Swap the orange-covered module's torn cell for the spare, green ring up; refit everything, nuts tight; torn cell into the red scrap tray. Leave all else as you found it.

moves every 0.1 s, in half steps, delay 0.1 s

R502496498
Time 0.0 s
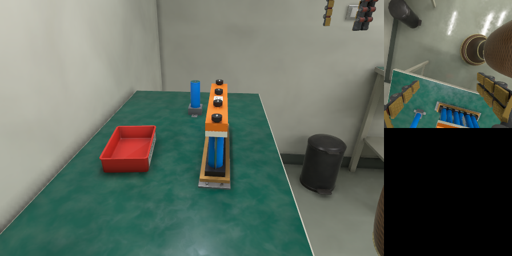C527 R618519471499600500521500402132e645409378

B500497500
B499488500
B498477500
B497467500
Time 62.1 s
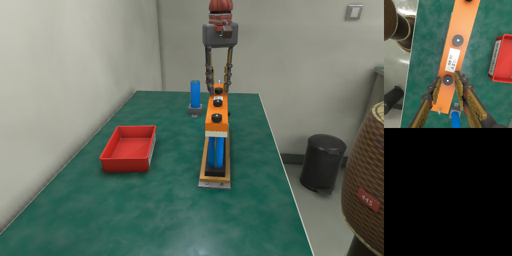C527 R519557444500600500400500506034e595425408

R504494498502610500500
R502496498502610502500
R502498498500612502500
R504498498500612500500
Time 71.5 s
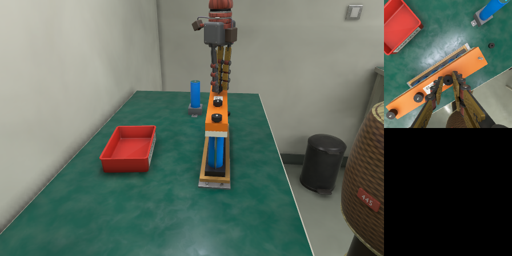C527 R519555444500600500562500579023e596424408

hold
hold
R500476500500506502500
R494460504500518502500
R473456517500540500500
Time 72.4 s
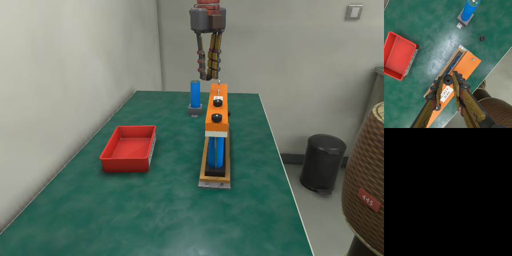C527 R503548454501600499597499525023e587430413

R416522550502600502500
R422538547504602502500
R430554543504602502500
R438570537504600504500
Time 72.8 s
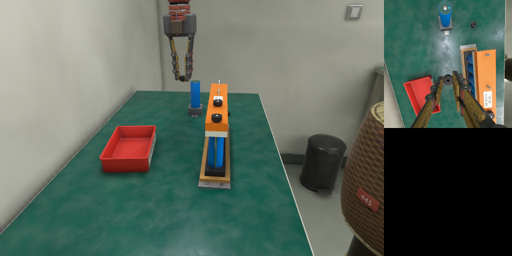C527 R487554463502600499592498460023e571446421

R449582532504600504500
R463592524502602502500
R473596517502600502500
R483598511504596502500
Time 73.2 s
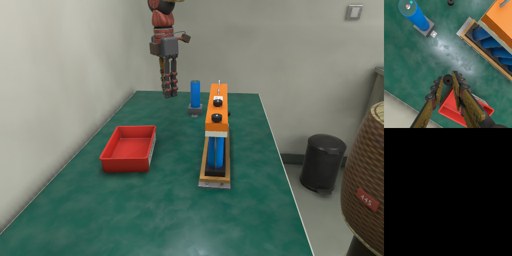C527 R476573470501600499539499408023e561464427

R492594506504592502500
R498582502502580504500
R500566500502564504500
R502548498502540502500
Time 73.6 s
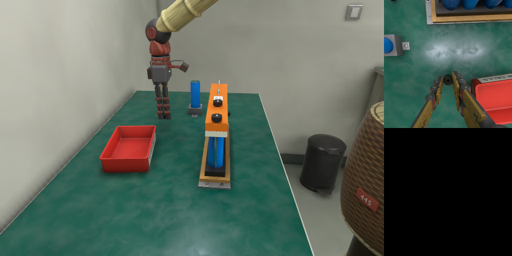C527 R474593472500600500476500403023e557475429

R504534496500516500500
R504520498500504500500
R504510500500500502518
R504504498
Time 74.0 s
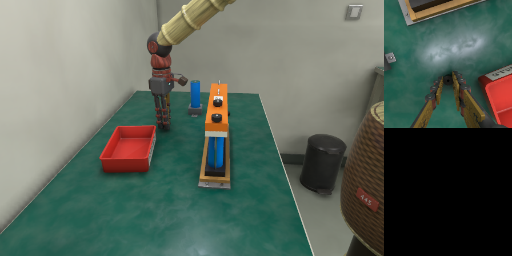C527 R474601471500600500464500407023e556479430

R502498498500500500500
hold
hold
hold
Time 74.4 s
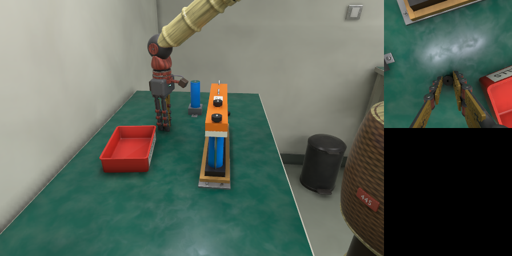C527 R474601471500600500464500407034e555480430

hold
hold
hold
hold
R504478498500502500500
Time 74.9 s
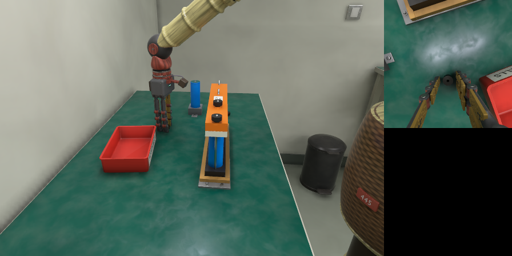C527 R474601471500600500464500407041e555479430

R504456498500508500500
R504434498502528502500
R506424494500550500500
R509410488500568500500
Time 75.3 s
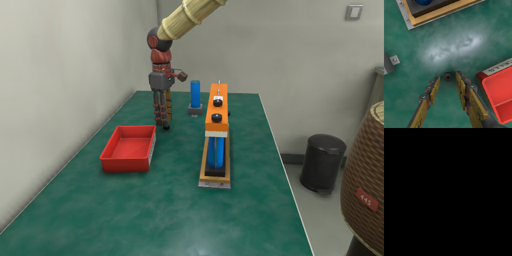C527 R474592471500600500451500413041e558471428

R513402485500578500500
R521398477500582500500
R527400469500582498500
R536406460500582498500
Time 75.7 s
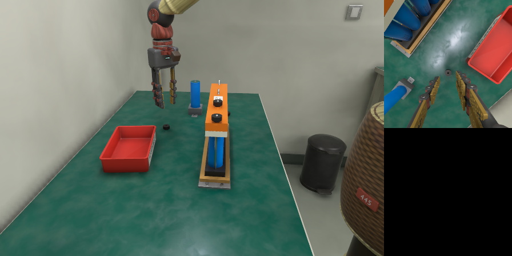C527 R477571467499600500411499455041e565456424

R542414450500582500500
R549424440500582500500
R555434434498584498500
R561446429498584498500
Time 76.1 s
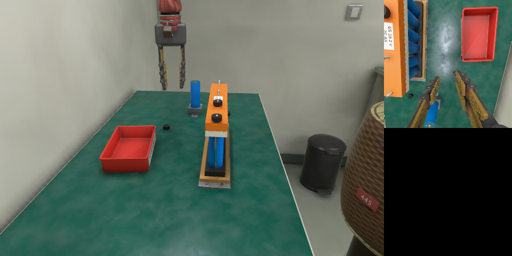C527 R488553454499600500403499523041e576439415

R563458425500582498500
R566466421500582498500
R568474419498582500500
R568482419498582500500
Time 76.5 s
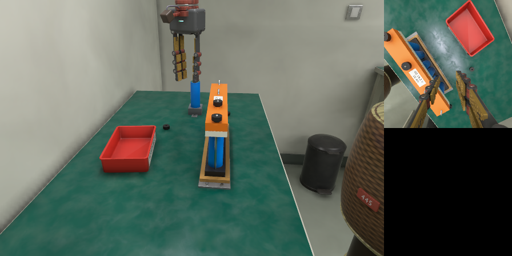C527 R501545438499600501435499576041e589427405

R568490419498582498500
R561506425500578498500
R553522436500572498500
R534538459498556500500
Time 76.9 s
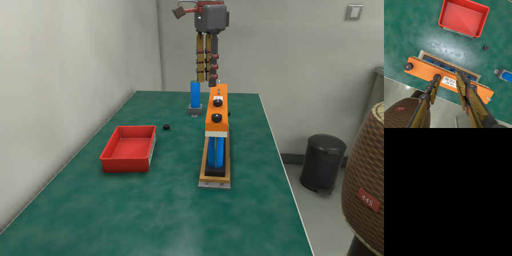C527 R513546423500600501481499598041e599421397

R515548483498538500500
R506544496498520498500
R504530500500506500473
R502512500
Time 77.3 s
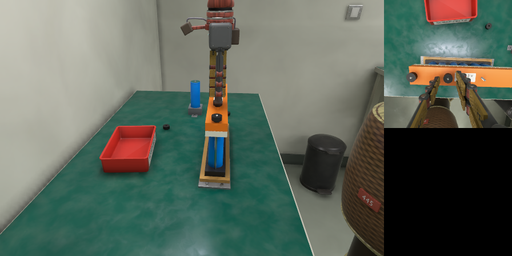C527 R516556420501600500506500600041e596423398

R504502498
hold
hold
hold
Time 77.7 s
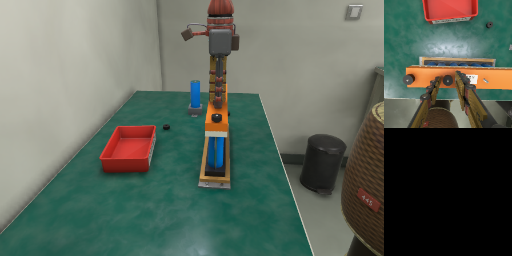C527 R516557420500600500506500600027e596423398

R502496498
R502496500500500500500
hold
hold
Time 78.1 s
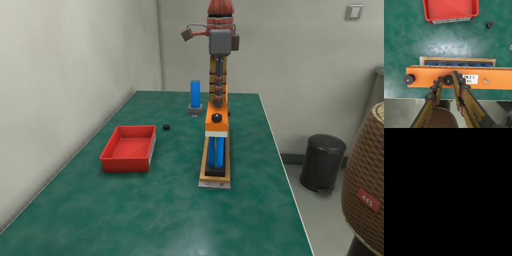C527 R516557420500600500505500600023e596423398

R502496500500454500500
R502496500500408500500
R502496500500388500500
R502496500498388500500
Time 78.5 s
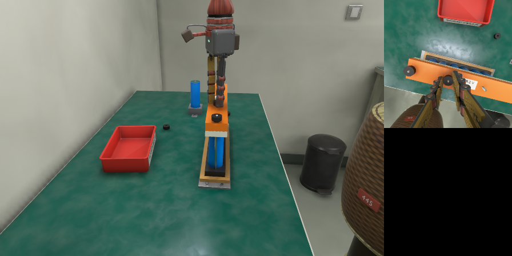C527 R516557420500600500463500593023e596423398

R502496500498388500500
R502496500500388500500
R502496500500388500500
R500496500500388500500
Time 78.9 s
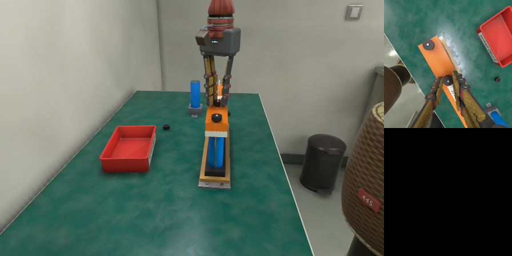C527 R516557420500600500403500525023e596423398

R500496500500388498500
R500496500498388498500
R500496500498388500500
R500496500500388500500
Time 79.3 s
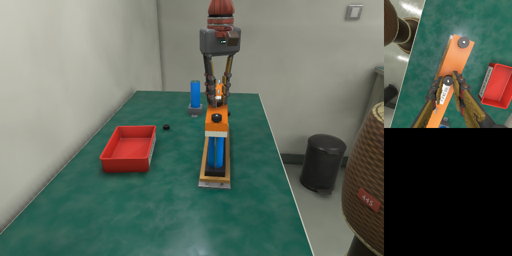C527 R516557420500600500412500453023e596424398

R500496498500388500500
R500496498500388500500
R500496498500388500500
R500496498500390500500
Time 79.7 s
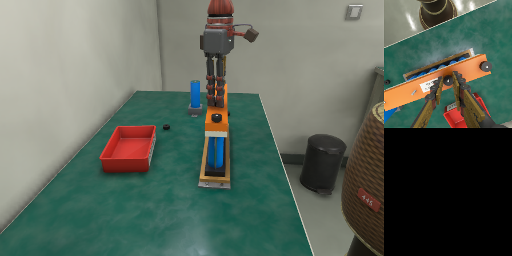C527 R516557420500600500486500401023e596424398

R500496498500390500500
R500496498498388500500
R502496498498388500500
R502496498498388500500
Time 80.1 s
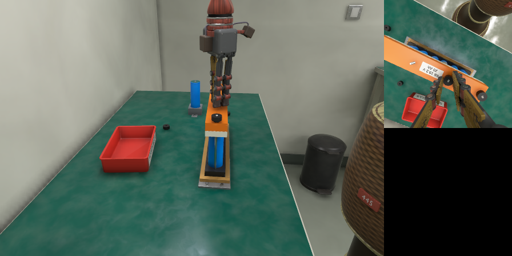C527 R516557420500600500564500423023e595424398

R502496498498388500500
R502496498498390500500
R502496498498390500500
R502496498500388500500
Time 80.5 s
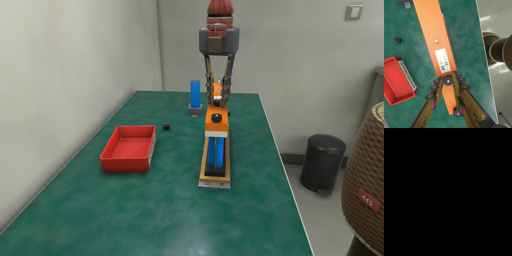C527 R516557420500600500599500485023e596424398

R502496498500388500500
R502496498500388500500
R504496498500390500500
R504496498500398498511
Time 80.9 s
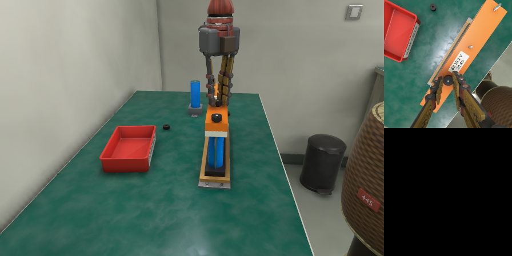C527 R516557420500600500570500571023e596423398

R502496500500436498500
R502496500500476500500
hold
hold
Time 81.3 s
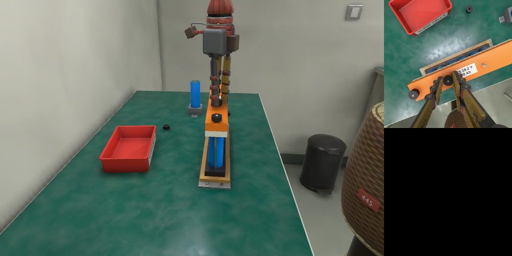C527 R516557420500600500546500589030e596423398

hold
hold
hold
R504496498500546500500
R504496498500592500500
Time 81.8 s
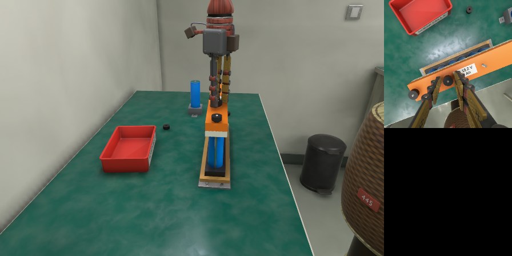C527 R516557420500600500550500586034e596423398

R502496498500610500500
R502498498502612500500
R502498498502612500500
R504496498500610500500
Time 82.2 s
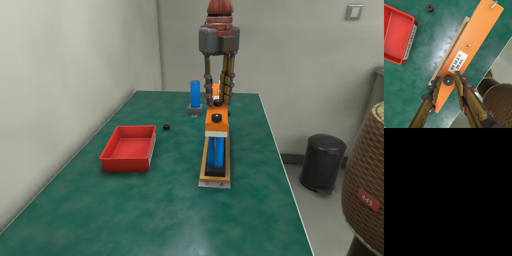C527 R516557420500600500599500512034e596424398

R504496498500610500500
R504496500502612500500
R502496498502612500500
R502496498502610502500
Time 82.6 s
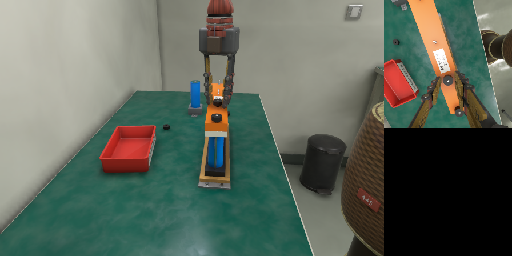C527 R516557420500600500575500434034e596424398

R502498498500610500500
R504498498500612500500
R502496500502612500500
R502496498502610500500
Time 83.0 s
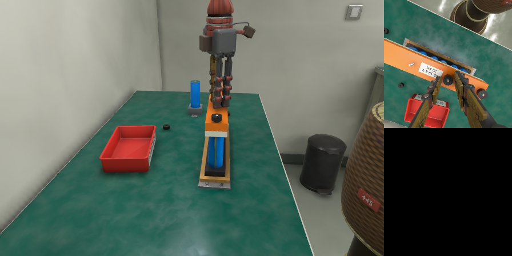C527 R516557420500600500512500401034e596424398

R504496498500610502500
R504496498500610502500
R504496498500612500500
R502498498500612500500
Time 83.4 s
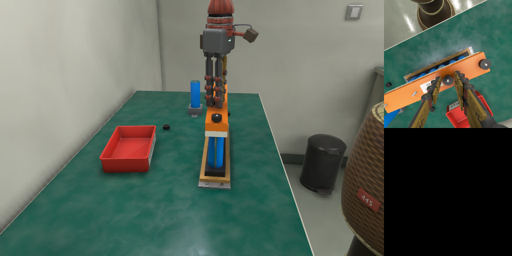C527 R516557420500600500434500425034e596424398

R502498498502610500500
R502496498502610500500
R502496498500610500500
R504496500500612502500
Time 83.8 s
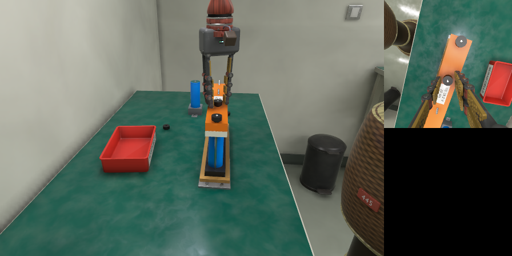C527 R516557420500600500400500498034e596424398

R504496500502612502500
R502496498502610500500
R502496498500610500500
R502498498500610500480
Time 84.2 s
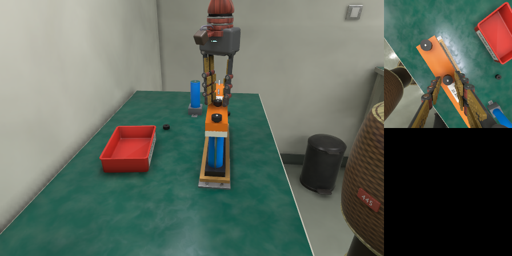C527 R516557420500600500432500573034e596424398

R502496498500612500500
R502496498502604500500
R502496498502564502500
R504496498500522502500
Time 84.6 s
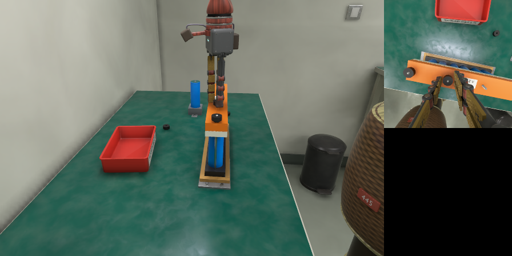C527 R516557420500600500505500600024e596424398

Re484494501
hold
hold
hold
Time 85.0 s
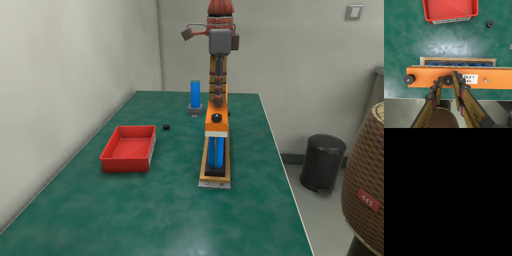C527 R516557420500600499506501600023e596423398

R502496500500454500500
R502496500500408500500
R502496500500390500500
R502496500500388500500
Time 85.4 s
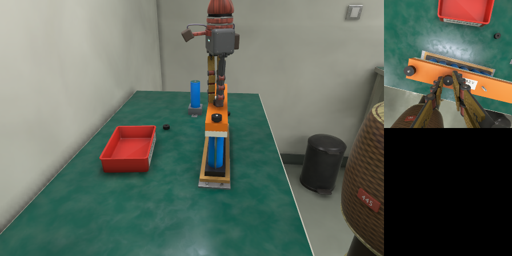C527 R516557420500600500454500589023e596423398

R502496500500388500500
R502496500500388500500
R502496500500388500500
R502496500500388500500
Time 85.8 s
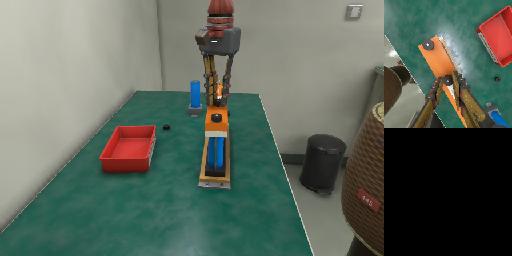C527 R516557420500600500406500535023e596423398

R502496500500388500500
R502496500498388498500
R500496500498388498500
R500496500500388500500
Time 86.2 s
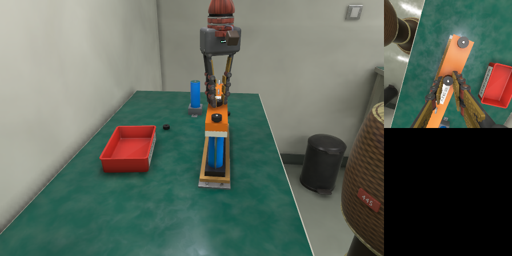C527 R516557420500600500417500445023e596423398

R502496500500388500500
R500496498500390500500
R500496498500390500500
R502496498500388500500
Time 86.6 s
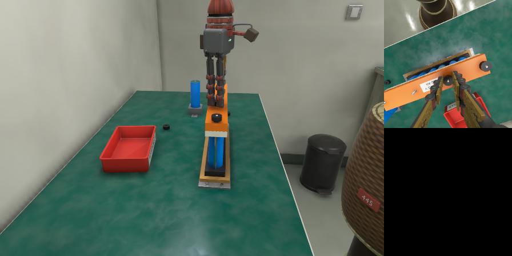C527 R516557420500600500475500403023e596423398

R502496498500388500500
R502496498498390500500
R502496498498390500500
R502496498498388500500
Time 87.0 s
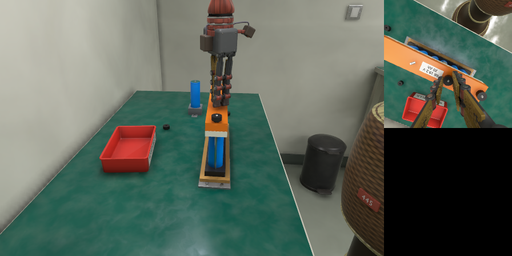C527 R516557420500600500563500423023e596423398

R502496498500388500500
R502496498500390498500
R502496498500390498500
R502496498500388498500
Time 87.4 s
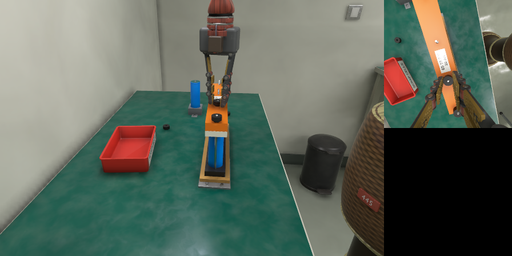C527 R516557420500600500599500485023e596423398

R502496498500388498500
R504496498498390498500
R504496498498390498500
R504496498500396500511
